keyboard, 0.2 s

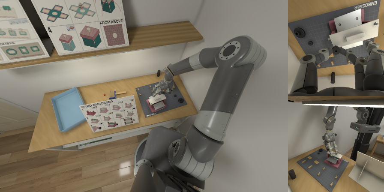R 184 813 498, 1 100 1, -100 1 -6, 20, tips 0 -22 175, 30 96 176, 0 21 177, -30 95 176. Base. Head 20 61. Camera 978, 0 87 49, 100 0 0

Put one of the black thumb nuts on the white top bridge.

> a1 f4 s1 q1 x15
